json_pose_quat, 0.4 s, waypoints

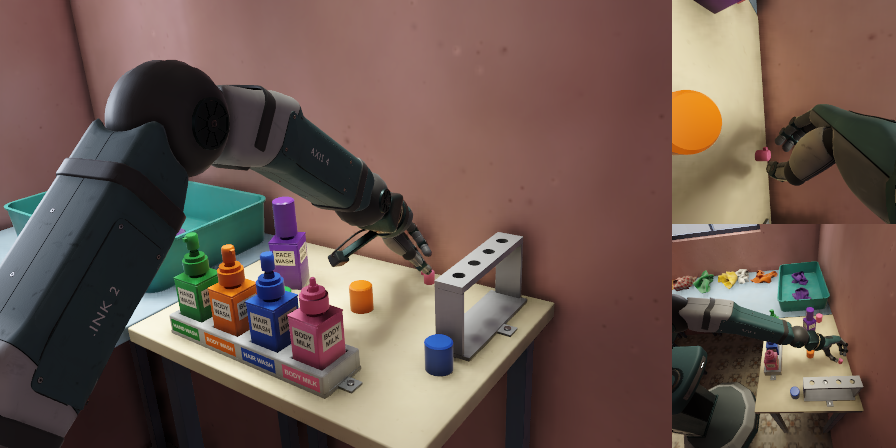R 797 102 846, 46 -33 -83, 75 64 16, 27, tips 15 26 124, 24 68 125, 6 68 125. Base. Camera 7 -395 1269, 71 61 -35, 63 -78 -7
{"arm": {"position": [0.797, 0.102, 0.846], "rotation": [0.290, 0.422, 0.858, -0.048], "gripper": 0.027, "thumb": [0.015, 0.026, 0.124], "index": [0.024, 0.068, 0.125], "middle": [0.006, 0.068, 0.125]}, "base": [0.000, 0.000, 0.000]}

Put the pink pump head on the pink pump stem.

{"arm": {"position": [0.806, 0.100, 0.835], "rotation": [0.304, 0.415, 0.856, -0.049], "index": [0.024, 0.068, 0.126], "middle": [0.006, 0.069, 0.125]}}
